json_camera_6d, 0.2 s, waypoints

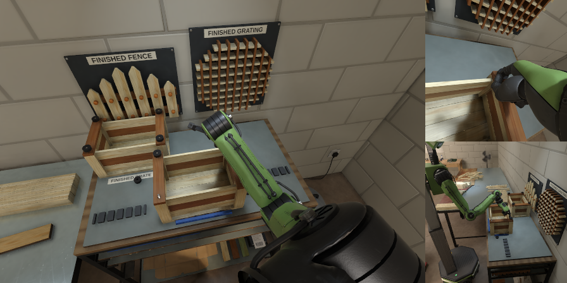R 31 44 761, -8 76 64, 46 -54 70, 0, tips 32 78 94, 26 100 125, 5 40 64, -10 38 59. Base. Head -35 47. Camera 1632, 0 -68 -73
{"arm": {"position": [0.031, 0.044, 0.761], "rotation": [-0.884, -0.355, 0.304, 0.460, -0.542, 0.703], "gripper": 0.000, "thumb": [0.032, 0.078, 0.094], "index": [0.026, 0.100, 0.125], "middle": [0.005, 0.040, 0.064], "ring": [-0.010, 0.038, 0.059]}, "base": [0.000, 0.000, 0.000], "head": [-0.614, 0.819]}

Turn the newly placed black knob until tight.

{"arm": {"position": [0.035, 0.032, 0.772], "rotation": [-0.872, -0.366, 0.326, 0.484, -0.536, 0.692], "gripper": 0.000, "thumb": [0.032, 0.078, 0.094], "index": [0.030, 0.104, 0.124], "middle": [0.005, 0.040, 0.064], "ring": [-0.010, 0.038, 0.059]}, "base": [0.000, 0.000, 0.001], "head": [-0.613, 0.819]}
